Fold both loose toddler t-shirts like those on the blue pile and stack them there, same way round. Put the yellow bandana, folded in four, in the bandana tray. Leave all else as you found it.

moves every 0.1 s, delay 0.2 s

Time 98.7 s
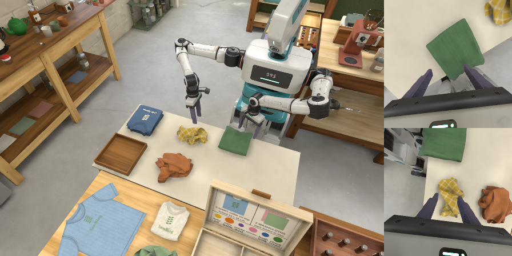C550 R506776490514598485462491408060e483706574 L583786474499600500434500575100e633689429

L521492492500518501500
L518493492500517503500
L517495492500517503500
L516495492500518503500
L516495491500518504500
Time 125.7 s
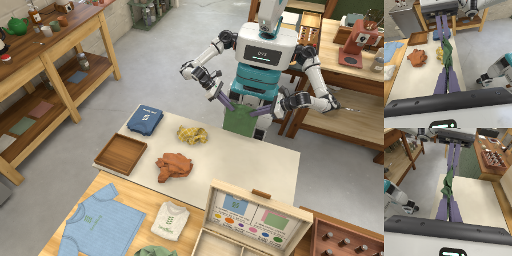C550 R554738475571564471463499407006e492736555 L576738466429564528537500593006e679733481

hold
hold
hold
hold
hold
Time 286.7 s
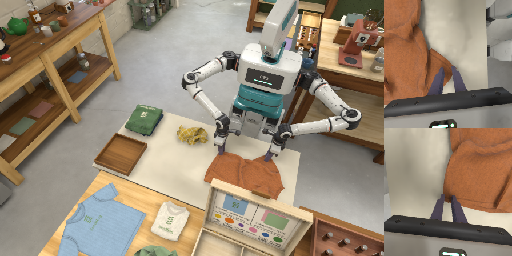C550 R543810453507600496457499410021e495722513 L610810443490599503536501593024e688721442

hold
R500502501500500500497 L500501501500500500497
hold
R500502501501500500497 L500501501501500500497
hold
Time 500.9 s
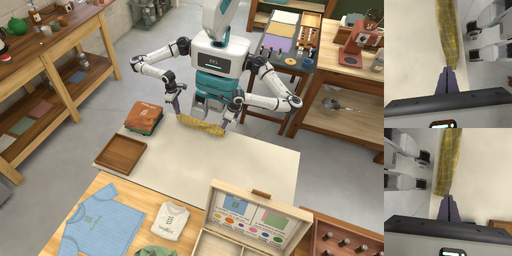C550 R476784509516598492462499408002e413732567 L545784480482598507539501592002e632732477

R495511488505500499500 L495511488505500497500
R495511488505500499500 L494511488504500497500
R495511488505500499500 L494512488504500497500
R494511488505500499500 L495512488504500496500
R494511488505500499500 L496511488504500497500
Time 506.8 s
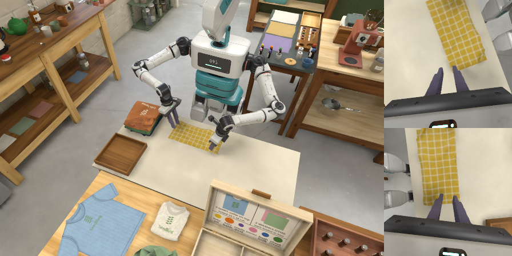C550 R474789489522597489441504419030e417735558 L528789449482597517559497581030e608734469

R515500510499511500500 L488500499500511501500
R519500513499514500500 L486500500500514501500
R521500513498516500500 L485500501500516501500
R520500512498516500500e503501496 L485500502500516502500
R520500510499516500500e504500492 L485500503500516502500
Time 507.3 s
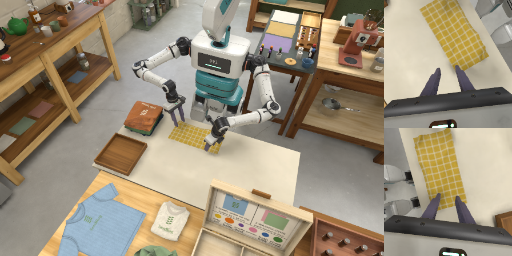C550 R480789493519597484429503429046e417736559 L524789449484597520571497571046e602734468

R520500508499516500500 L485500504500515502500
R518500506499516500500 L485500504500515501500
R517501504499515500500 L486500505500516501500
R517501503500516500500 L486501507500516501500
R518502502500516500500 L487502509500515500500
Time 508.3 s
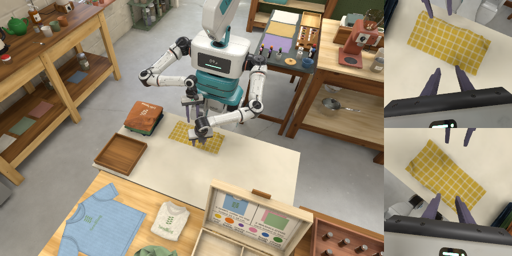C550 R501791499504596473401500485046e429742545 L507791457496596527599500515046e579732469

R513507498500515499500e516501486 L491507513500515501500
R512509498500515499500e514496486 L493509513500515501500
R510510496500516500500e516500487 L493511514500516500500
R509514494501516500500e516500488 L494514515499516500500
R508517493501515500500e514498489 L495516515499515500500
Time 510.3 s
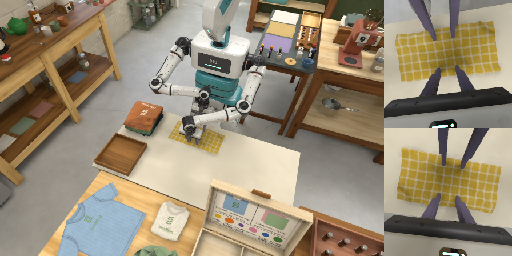C550 R511807495490597476407500537046e445747533 L501807470510596524593500463046e566738475

R500504500 L500503500
hold
hold
R500502500500500500497 L500502499500500500497
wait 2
R500502501501500500497 L500502500500500500508
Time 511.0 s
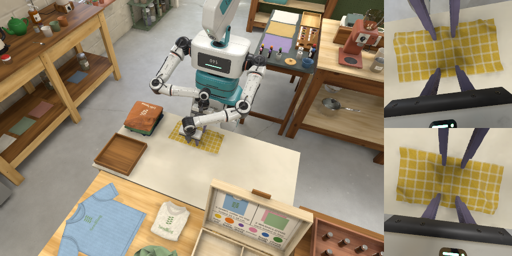C550 R511809495490597476407500537046e445748533 L500809470510597524593500463046e566739475

L500502500500500500497
R499502501501500500497
hold
R500502500500500500497 L501502500500500500508
L501502500500500500497
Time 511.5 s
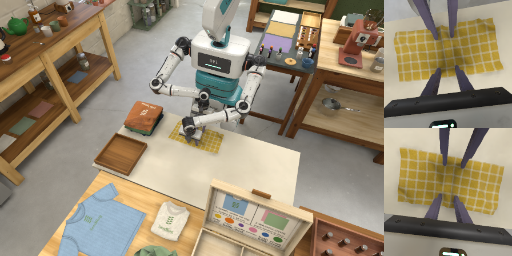C550 R511809495491597476407500537037e445748533 L500809470510597524593500462044e566739475

R499502501500500501497
hold
R500502500501500500497
L501502500500500500497
R499502501500500500497
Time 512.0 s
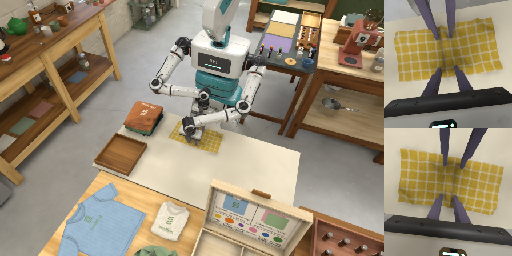C550 R511809495491597476407500537031e445748533 L500809470510597524593500462037e566739475

L500502500501500500497
R499502501501500501497
R500502500 L500502500500500500497
R500502500500500500497
R500502500500500500500 L501502500500500500497
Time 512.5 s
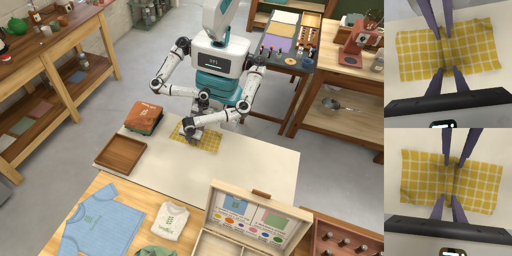C550 R511809495491597476407500537022e445748533 L500809470510596524593500462032e566739475

R499502501500500500497
L500502500500500500497
R499502501501500501497
L500502500501500500497
R500502500501500500497
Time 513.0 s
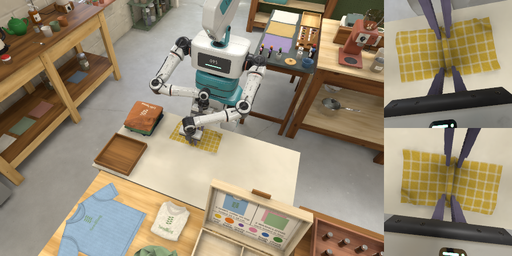C550 R511809495491597475407501537017e445748534 L501809470510597524593500462024e566739475

L500502500500500500497
R499502500500500500500
L500502500500500500497
hold
L500502500500500500497
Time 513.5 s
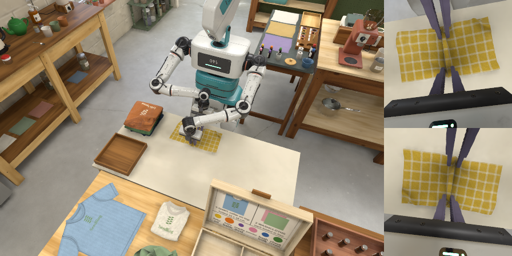C550 R511809495491597476407501537012e445748533 L500809470510597524593500462018e566739475

hold
L501502500500500500497
hold
L500502500500500500497
hold
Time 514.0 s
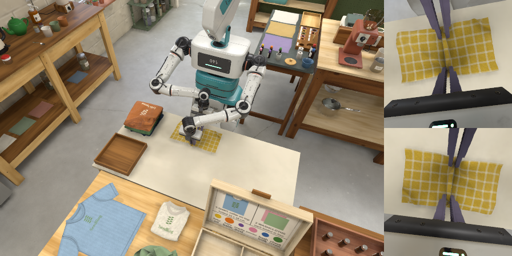C550 R511809495491597476407501537012e445748533 L500809470510597524592500462010e566739475

L501502500501499500497
hold
L501502500500500499500
hold
hold
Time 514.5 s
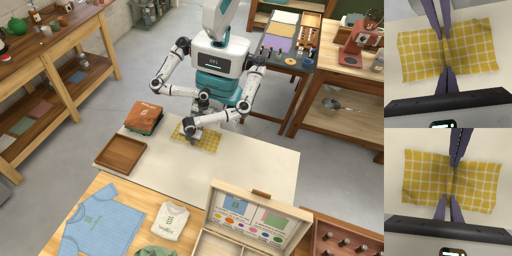C550 R511809495491597476407501537012e445748533 L500809470509597525593501463002e566739475

L501502500500500500508
hold
hold
hold
hold
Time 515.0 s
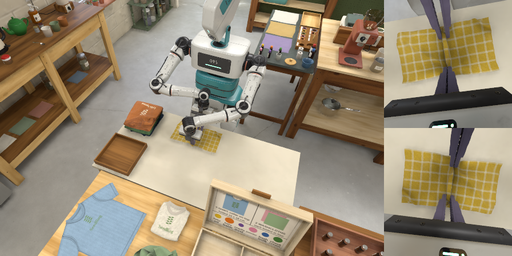C550 R511809495491597476407501537012e445748533 L500809470509597524593500462002e566739475

hold
hold
R500502501500500501496 L501502500500500500504
hold
hold
R499502500501500500500
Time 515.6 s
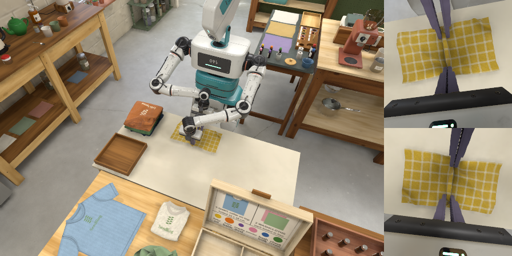C550 R511809495491597476407500537012e445748533 L500809470509597524593500462002e566739475

hold
hold
R500502501500500500497
R500502501500500500497
R499502501500500500497
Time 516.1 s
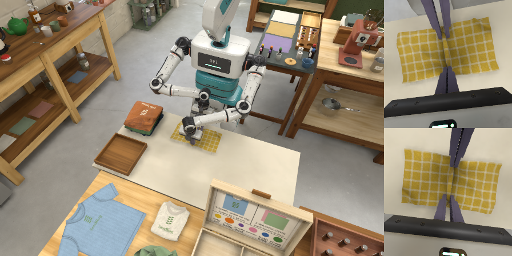C550 R511809495491597476407500537010e445748533 L500809470509597524593501462002e566739475

hold
R500502501501500500497
R500502500501500500496 L501502500501500499492
hold
R500502501500500501492
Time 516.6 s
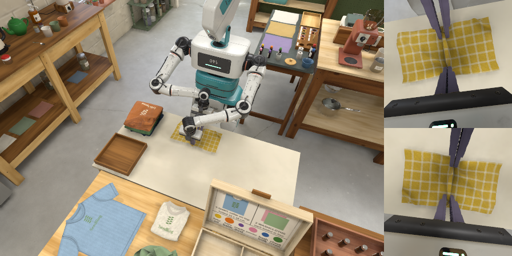C550 R511809495491597476407501537010e445748533 L500809470509597524593501462002e566739475

hold
R500502501501500500497
hold
R500502500500500500497
hold
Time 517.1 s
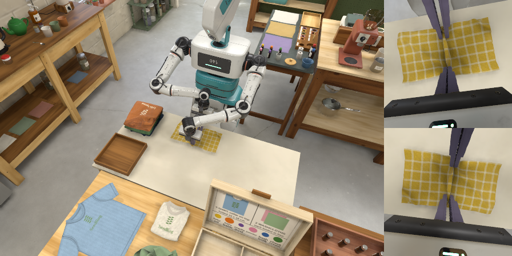C550 R511809495491597476407500537008e445748533 L500809470510596524592500462002e566739475

R500502501
hold
hold
R500502501501500500500
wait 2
R500499500 L501499500
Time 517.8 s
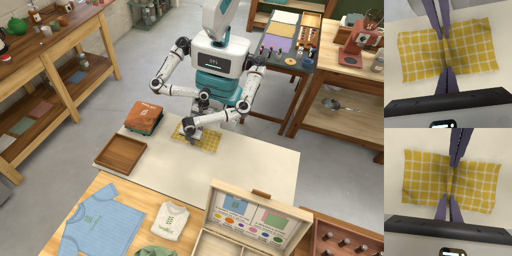C550 R511809495491597476407500537009e445748533 L500809470510596524592500462002e566739475

R500496500 L501496500
R500491500 L500491499
R500486501 L500486500
R500485500 L500485500
R500486500 L500486500
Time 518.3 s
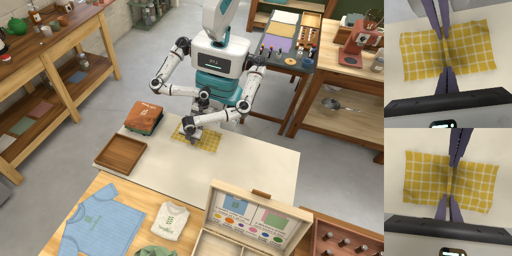C550 R511807495490597476407500537009e445747533 L500807470510596525593500462002e566738475

R500486500 L500486500
R500486500 L500486500
R500486500e500488495 L500486500
R500487500e498485495 L500486500
R500489500e499486495 L500489500
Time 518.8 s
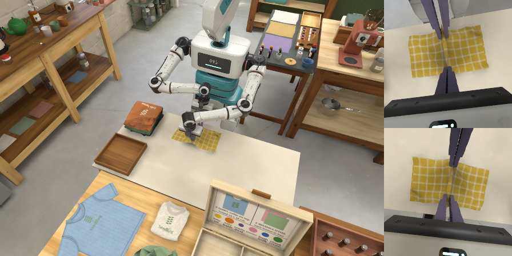C550 R511799495491597476407500537009e445744531 L501799470510596525593500462002e566734473

R500493500e499488496 L500492500
R500496500
hold
hold
hold
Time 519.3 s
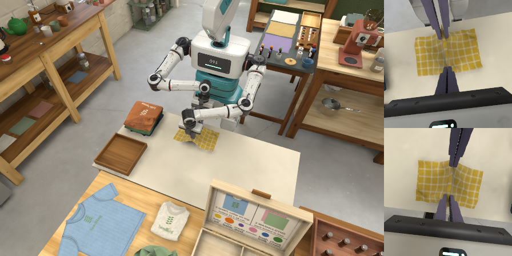C550 R511794495490597476407500537009e445737529 L501794470510596525593500462002e566732473

hold
R500497500 L500497500
R500493500 L500493500
R500489500e499487497 L500488500
R500486500e497479496 L500486500
R500484500e499481496 L500484500
R500485500e500487497 L500484500e501488498
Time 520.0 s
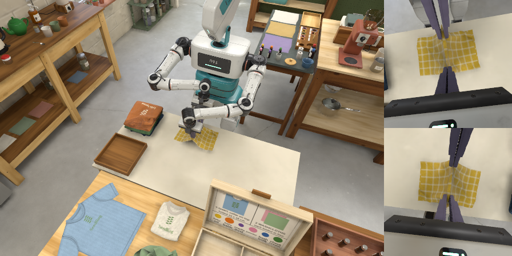C550 R511791495491597476407500537009e444734528 L501791470510596525593500462002e567730472

R500485500e501484497 L500484500e501483497
R500484500e500478497 L500485500
R501484500e499481498 L500485500
R500485500 L500485500e500488499
R500485500 L500484500e501484499
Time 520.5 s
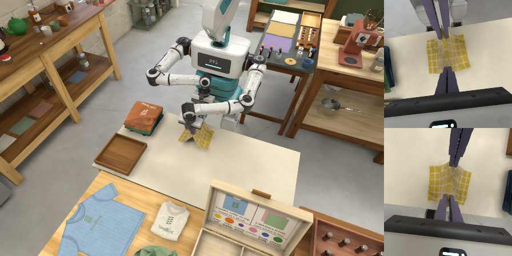C550 R511784495490597476407500537009e444724527 L500784470510596524593500462002e567724471

R500484500e500483499 L500484500e500484499
R500484500e499478500 L500484500e500490500
R500485501e499482501 L500485500e500489499
R500484500 L500484500e500483500
R500485500 L500485500e501485501
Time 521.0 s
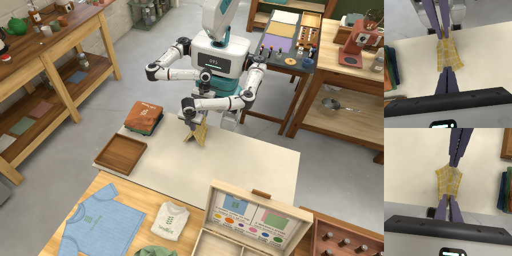C550 R511775495491597476407500537009e444715526 L501775470510596524593500462002e567717471

R500488500e502492500 L500488500
R500492500e500490501 L500492500
hold
L500499500
R500500500
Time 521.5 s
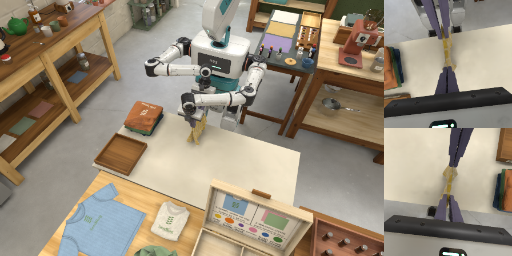C550 R511767495491597476407500537009e444709526 L500767470510596525593500462002e566710471

hold
hold
hold
hold
hold
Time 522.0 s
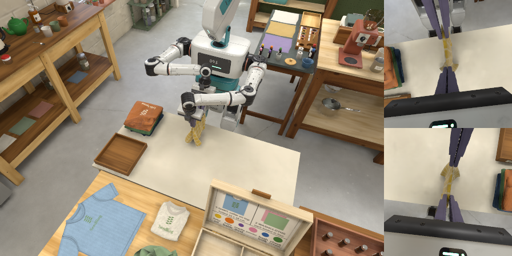C550 R511767495491597476407500537009e444708526 L500767470510596525593500462002e566710471

hold
hold
hold
hold
hold
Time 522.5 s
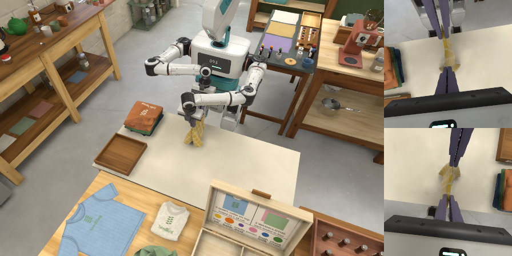C550 R511767495491597476407500537009e444708526 L500767470510596525593500462002e566710471

hold
hold
hold
hold
hold
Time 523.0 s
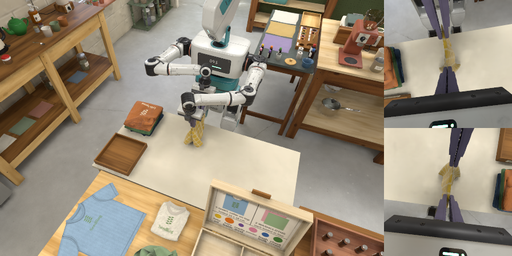C550 R511767495491597476407500537009e444708526 L500767470510596525593500462002e566710471

hold
hold
hold
hold
R498498500500497501500 L502498499500497501500
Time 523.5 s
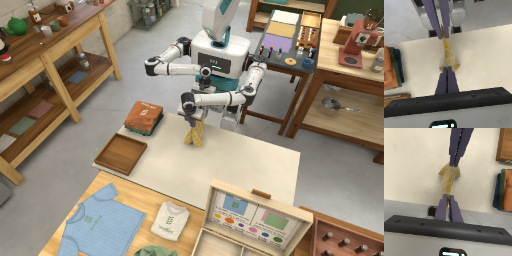C550 R511767495491597476407500537009e444708526 L501767470510596525593500462002e566710471

R496496500500494501500 L503496498500494502500
R495494499500491502500 L505494497500491502500
R494493499500489503500 L506493497500489502500
R493493499500488503500 L506493496500487503500
R493493498500488503500 L506493496501487503500
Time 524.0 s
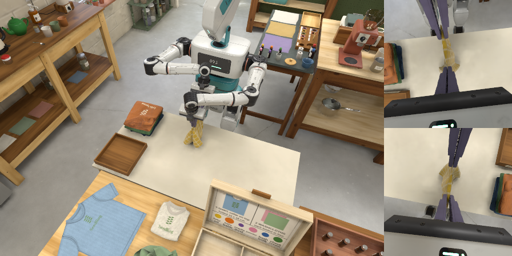C550 R510766495491597476405499532009e443708527 L502766470507597525595502468002e570710470

R493492498500487503500 L506492497501488503500
R493492498500487503500 L506492497500488503500
R492492497500488503500 L505492497500487503500
R492492497500488503500 L505492497501487503500
R493492497500487503500 L505492497501487503500
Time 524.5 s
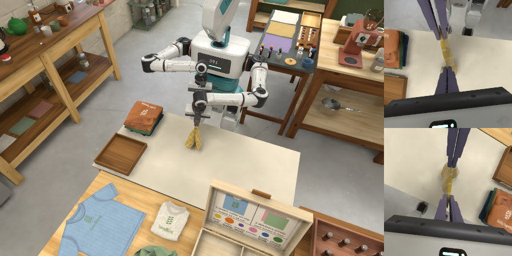C550 R506762494491596473401493508009e439705530 L505762468496597525599507491002e581710467

R493492496499487503500 L504492497500487503500
R492492496499488503500 L503492498500488503500
R492492496500488503500 L503492498501488502500
R493492496500488503500 L502492498501487503500
R493492496500488503500 L501492498500487503500
